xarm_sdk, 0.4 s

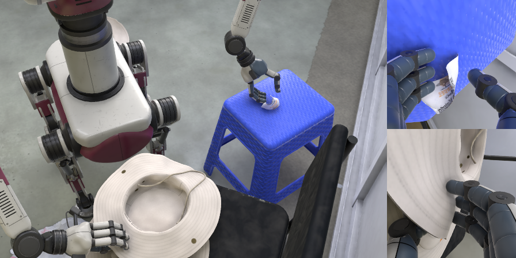R 629 -107 558, 16 91 -39, 7 38 92, 0, tips 0 -6 143, 23 3 143, 0 12 147, -23 5 144. L 261 566 488, 48 43 -77, 28 75 60, 40, tips 0 29 144, 23 -28 146, 0 -28 146, -23 -28 146. Camera 1187 -165 1651, -58 27 -77, 41 91 1
right.set_servo_cartesian([629.3, -106.7, 558.2, 112.9, 0.1, 170.1])
right.set_gripper_position(0)
right.move_thumb(0.0, -6.1, 142.8)
right.move_index(23.0, 3.2, 143.0)
right.move_middle(0.0, 11.6, 146.9)
right.move_ring(-23.0, 4.7, 144.4)
left.set_servo_cartesian([260.7, 566.4, 487.6, 142.2, 13.9, 149.3])
left.set_gripper_position(268)
left.move_thumb(0.0, 29.1, 144.4)
left.move_index(23.0, -27.8, 146.2)
left.move_middle(0.0, -28.2, 146.4)
left.move_ring(-23.0, -27.8, 146.3)

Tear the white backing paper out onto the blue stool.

right.set_servo_cartesian([629.4, -106.6, 558.1, 113.0, 0.1, 170.1])
right.move_thumb(0.0, 11.5, 132.7)
right.move_index(23.0, 0.3, 141.8)
right.move_middle(0.0, -3.7, 140.8)
right.move_ring(-23.0, -3.2, 140.8)
left.set_servo_cartesian([258.5, 565.3, 490.8, 142.2, 13.9, 149.3])
left.set_gripper_position(269)
left.move_thumb(0.0, 29.3, 144.3)
left.move_index(23.0, -28.3, 146.0)
left.move_middle(0.0, -28.6, 146.0)
left.move_ring(-23.0, -28.3, 146.1)
